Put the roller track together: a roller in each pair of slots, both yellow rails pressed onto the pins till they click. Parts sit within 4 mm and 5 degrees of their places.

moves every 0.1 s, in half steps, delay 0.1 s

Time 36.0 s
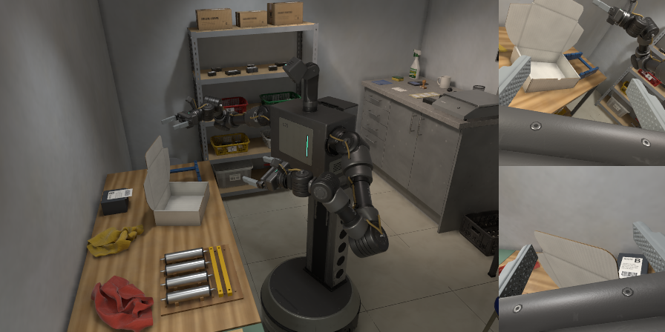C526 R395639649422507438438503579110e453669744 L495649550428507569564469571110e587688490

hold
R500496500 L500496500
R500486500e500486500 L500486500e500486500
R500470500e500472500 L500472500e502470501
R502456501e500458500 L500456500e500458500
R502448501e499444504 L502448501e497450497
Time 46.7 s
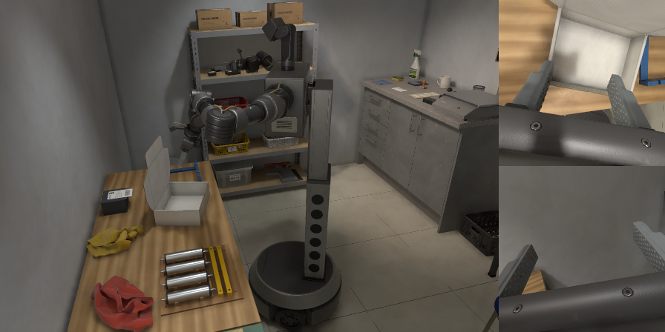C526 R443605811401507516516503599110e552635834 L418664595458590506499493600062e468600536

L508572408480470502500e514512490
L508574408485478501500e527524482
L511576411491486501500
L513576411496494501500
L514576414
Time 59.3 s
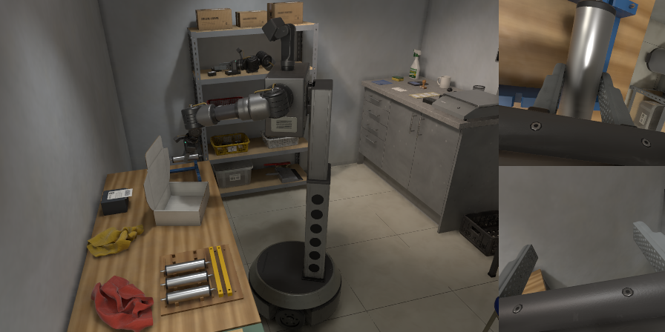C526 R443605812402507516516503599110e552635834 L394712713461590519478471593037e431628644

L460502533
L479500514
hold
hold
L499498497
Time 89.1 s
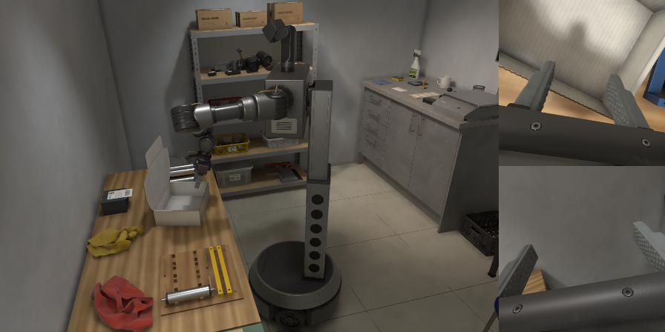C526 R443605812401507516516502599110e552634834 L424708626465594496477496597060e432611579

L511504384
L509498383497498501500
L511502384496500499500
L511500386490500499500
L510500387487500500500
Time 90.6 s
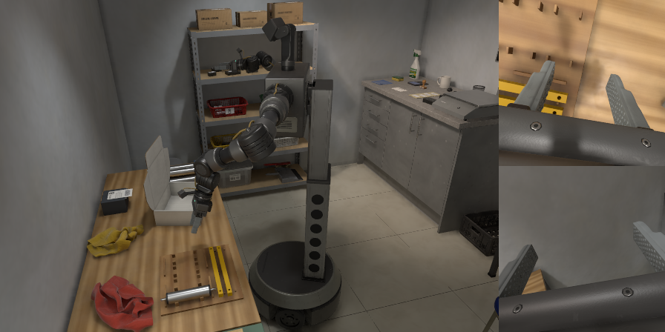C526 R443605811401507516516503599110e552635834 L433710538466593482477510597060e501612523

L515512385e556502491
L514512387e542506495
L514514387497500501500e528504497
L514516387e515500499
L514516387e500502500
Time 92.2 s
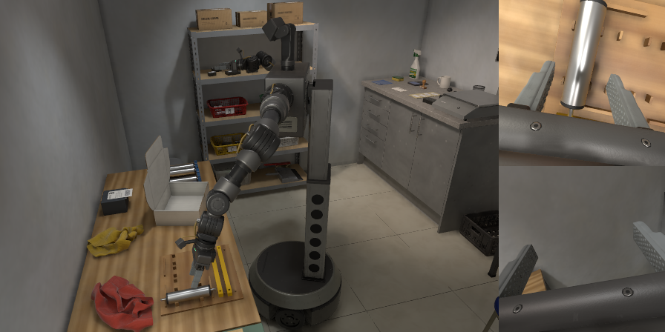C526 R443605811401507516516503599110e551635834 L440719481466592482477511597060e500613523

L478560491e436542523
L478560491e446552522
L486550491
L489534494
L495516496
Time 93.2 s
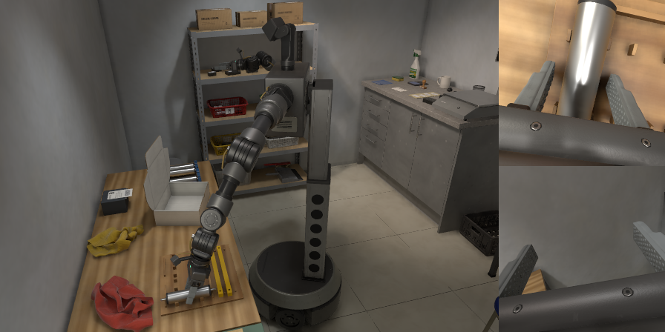C526 R443605811401507516516503599110e551635834 L435734479466592482477511597058e487624528

L500500500500500500460
L500500500500500500460
L500500500500500500490
L500500500500500500490
L500500500500500500490
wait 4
L500480500
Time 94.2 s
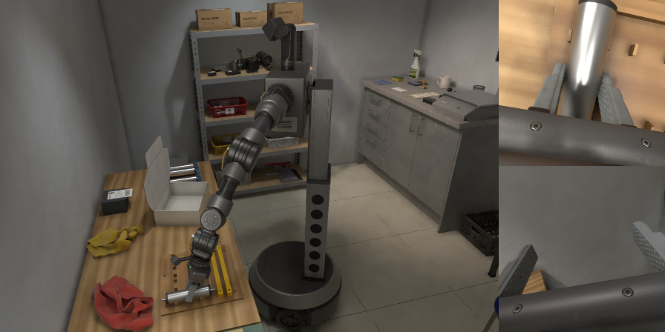C526 R443605811401507516516503599110e551635834 L435734479466592482477511597037e487625528

L499458502
L499430508
L499412523
L498410550
L495420578
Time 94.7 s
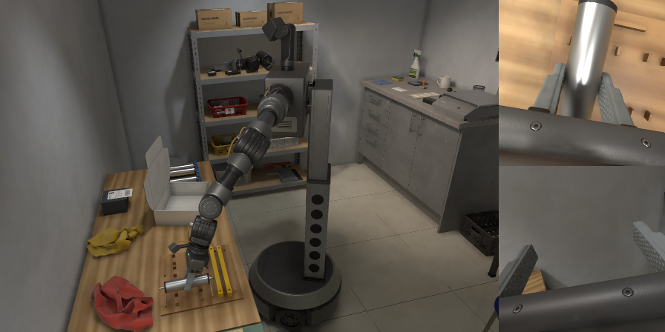C526 R443605811401507516516503599110e551635834 L435718483466592481477511597037e498612523

L492440599
L493460609
L493478616502500501500
L492488620504500501500e509500497
L494494618e498504499
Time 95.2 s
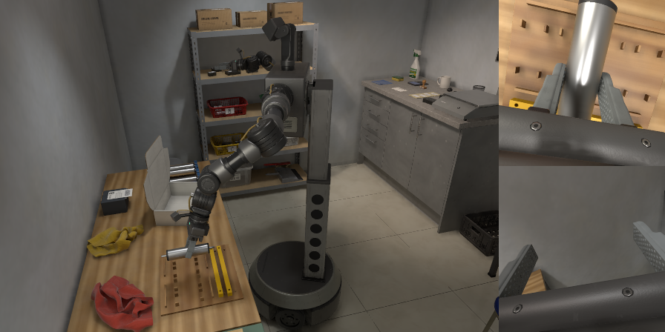C526 R443605811401507516516503599110e552635834 L433708510466592482477510597037e507607522

L494496620504500501500e489508503
L496498621506500500500
L494500620
L494500618504500501500
L494500618
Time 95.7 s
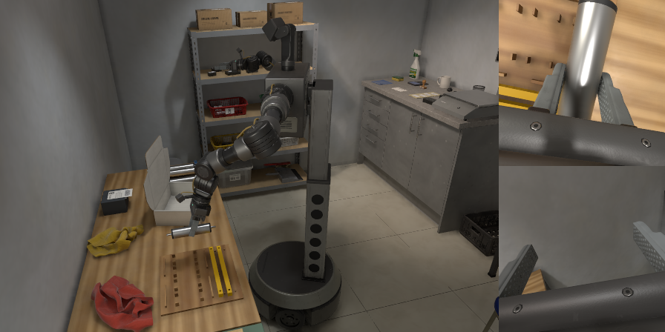C526 R443605811401507516516503599110e552635834 L431708540465592485477507597037e500610523

L497500617502500501500
L494498620
L494498620504500499500
L494500618506500500500e409522539
L495500616e399524549
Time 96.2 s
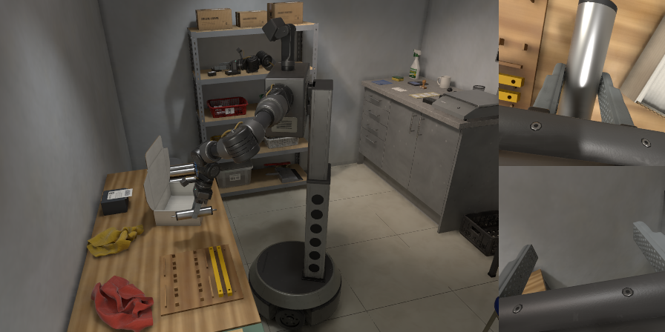C526 R443605811401507516516503599110e552635834 L430708567465593487476505597037e485614527

L494498618504500501500e389522562
L496500619504500501500e386526578
L494498620e375514597
L496498621503500499500e372494620
L494498618e373470641
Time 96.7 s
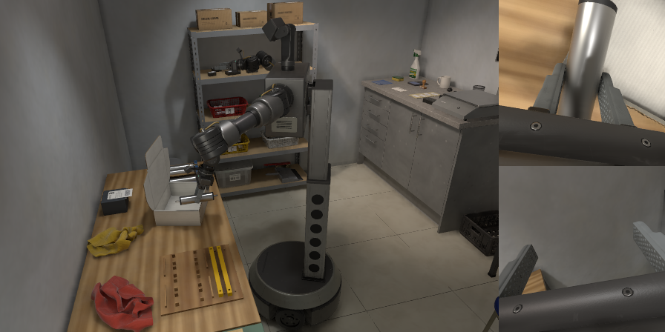C526 R443605811402507516516503599110e551635834 L429708600464593490477501597037e451619551

L496498619e380456658
L495498616e401458665
L495498616502500501500e424458666
L496500614e448472656
L492498618e466484647
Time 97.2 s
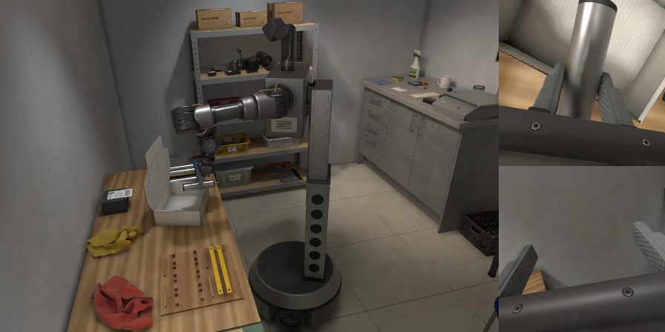C526 R443605812402507516516503599110e551635834 L427708627464593491477501597037e430611584

L492498620e477478644
L487502616e489486627
L480500618e498490615
L473502613e504502596
L463500610e507502587
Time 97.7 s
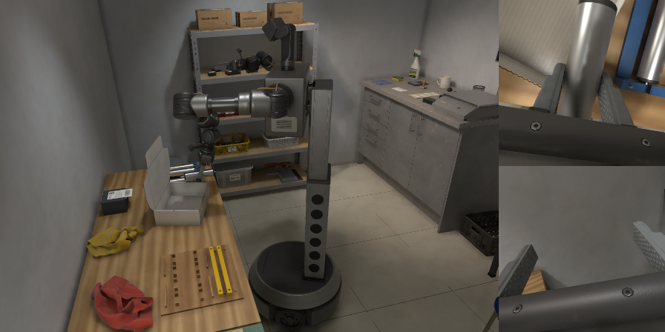C526 R443605812402507516516503599110e551635834 L423709656464593491477501597037e425608618

L453502604e509508575
L444504599e511508569
L434506592
L424504582
L420506568e514524547
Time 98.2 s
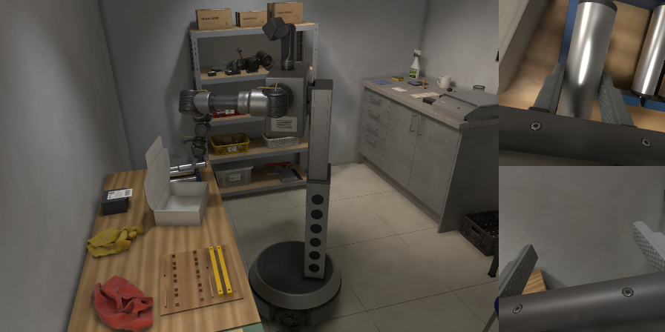C526 R443605812401507516516503599110e551636833 L408710684465593491477501597037e428610641

L426508551
L441510533
L453506520
L476502509
hold
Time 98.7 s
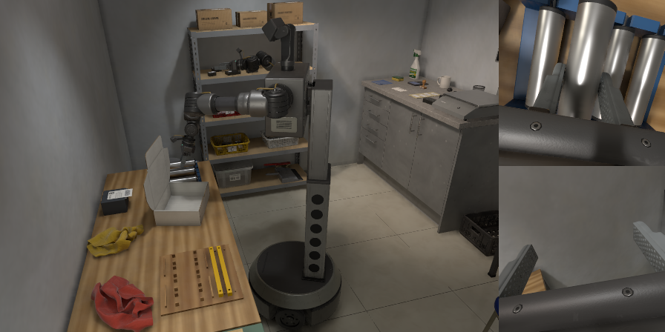C526 R443605812401507516516503599110e551635834 L394713693464593491477500597037e431615649

L499498497
hold
hold
hold
L502520501
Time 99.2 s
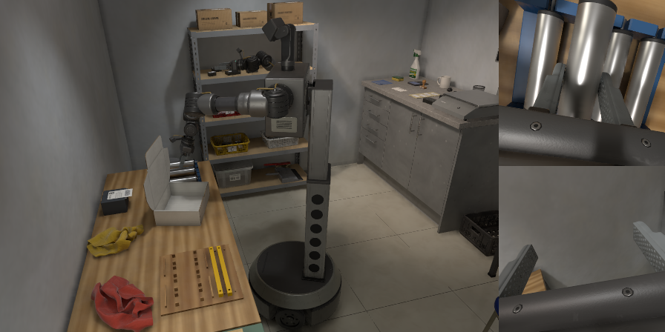C526 R443605811401507516516503599110e551635834 L394713692464593491477500597037e431615649

L502542501
L503558499
L501558498
L501552498
L500542500
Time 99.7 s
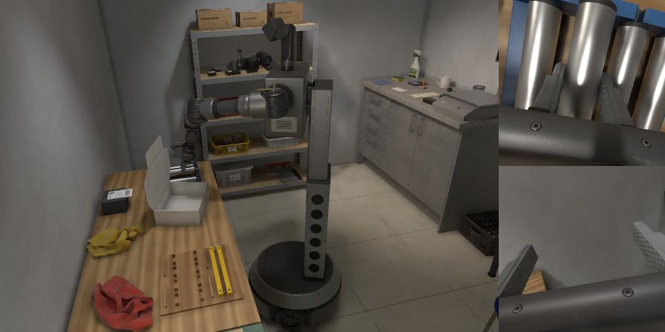C526 R443605812401507516516503599110e551635834 L394724692464593491477500597037e433623651

L502532501
L502526501502500501510
L500516500502500501506
hold
L501502498
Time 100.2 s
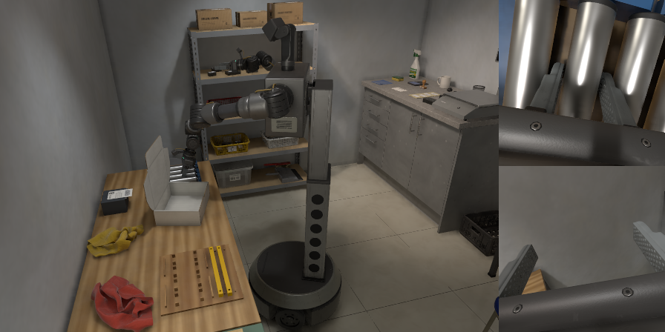C526 R443605811401507516516503599110e551635834 L394731692464593492477499597044e435630652

hold
hold
hold
hold
hold
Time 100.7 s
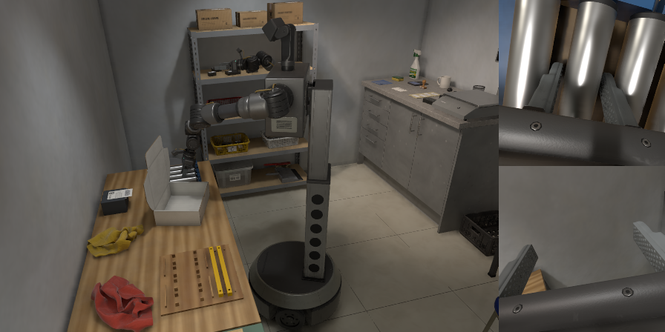C526 R443605812401507516516503599110e551635834 L394732692464593492477499597043e435630652

hold
L500480500
L503458499
L508430496
L521416492500500500496
L547416484500496500500
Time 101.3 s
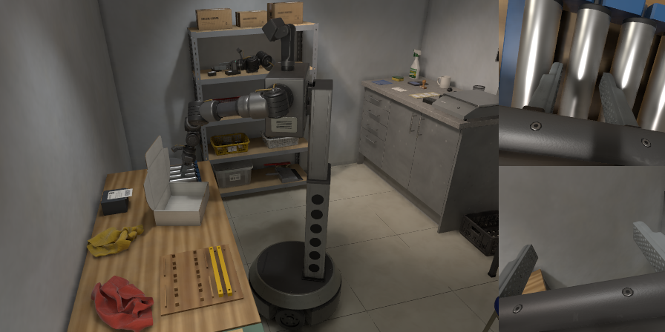C526 R443605812401507516516503599110e551635834 L395722692464593492477499597043e431621648

L576432475498490499491
L594454459498484499500e491450484
L597472444500482500497e492452485
Re499500497 L588488424498482499500e494454481
L579496408499482497500e494462473
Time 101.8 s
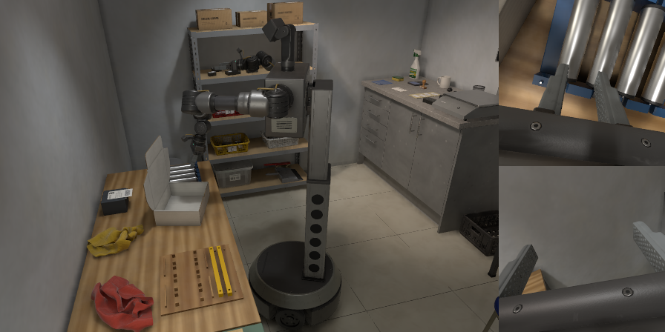C526 R443605812401507516516503599110e551635834 L415708683464593489467499594031e429608642

L565500393499484497500e489478458
L554500387499484497500e487490445
L547502385499484497500
L540502387501486498500
L537502384498486499500
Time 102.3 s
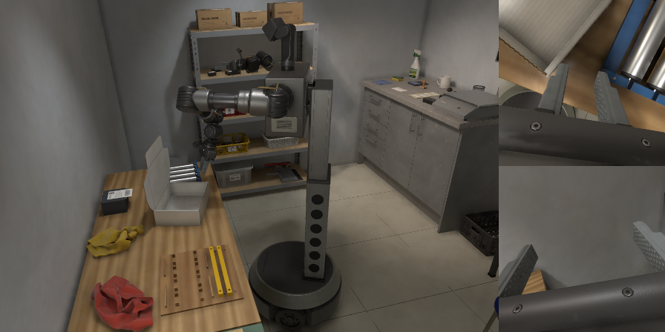C526 R443605811401507516516503599110e551635834 L429708656467593484455499589031e426605628

L535502383498486499500
L531502382498486499500
L528500383500486500500e501502410
L526500382501484498500e506496401
L524500384501482498500
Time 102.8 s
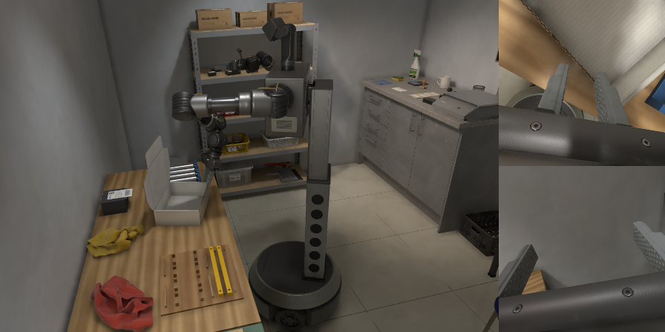C526 R443605812401507515516503599110e551636834 L437708630469593480445499584031e425606610

L523500386500476500500
L522500396500470500500
L518500422498464499500
L512500451499462497500
L506500475500460500500
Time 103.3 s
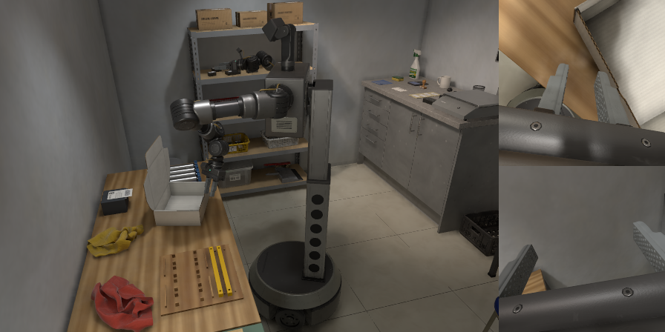C526 R443605811401507516516502599110e551635834 L443708602476593473425499567031e430606583

L506500483500460500500
L508500477500460500500
L511500461501460498500
L515500444501460498500
L518500428500460500500
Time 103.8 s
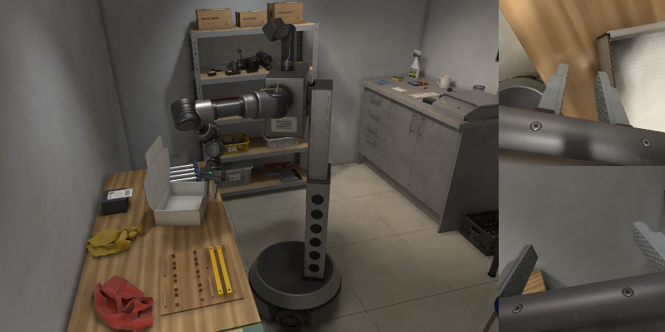C526 R443605812401507516516503599110e551635834 L444708597485593468408500540031e432605579

L520500414500460500500
L521500404500460500500
L523500398502460501500
L525502394502460501500
L525504394500464500500e609518395
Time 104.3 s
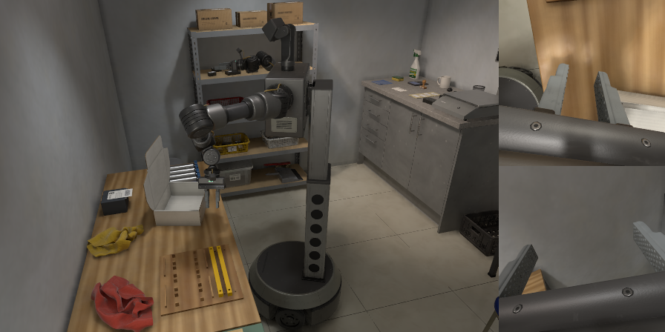C526 R443605812401507515516503599110e551635834 L450708572499594465400500502031e453603548

L525506392500468500500e617528402
L524508390500474500500e625530415
L525508388500482500500e625528430
L526508384498488499500e618524444
L523508386497492501500e607518458
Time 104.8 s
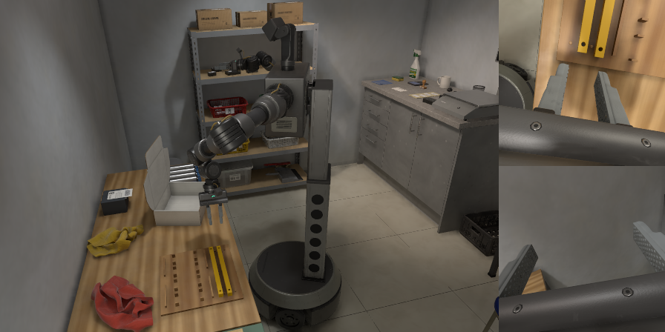C526 R443605811401507515516503599110e551636834 L456710544508594467402500479031e484610528

L520510395e588510470
L517510411e568506478
L511508434e544502487
L508506452e528500492
L503504473e514500496
